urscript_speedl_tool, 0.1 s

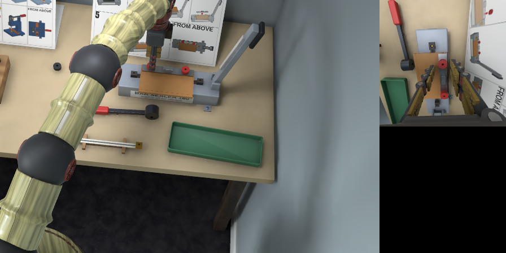R 58 1544 1116, -1 100 -1, 6 1 100, 38. Camera 1665, 10 86 49, 99 -11 0

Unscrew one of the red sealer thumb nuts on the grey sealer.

speedl(in_tool([0.006, -0.005, 0.052, 0.00, 0.00, 0.00]), a=5)
rq_move(181)
